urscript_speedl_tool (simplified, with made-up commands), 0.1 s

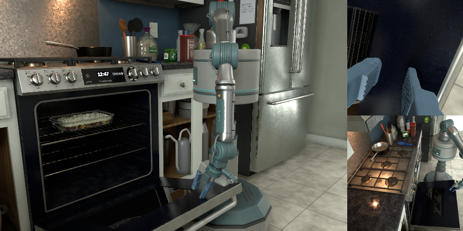R 118 596 1174, -30 90 31, 63 44 -65, 34. Camera 704, 0 21 98, 100 1 0

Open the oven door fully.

speedl(in_tool([0.000, 0.031, 0.067, 0.00, 0.00, 0.00]), a=5)
rq_move(158)
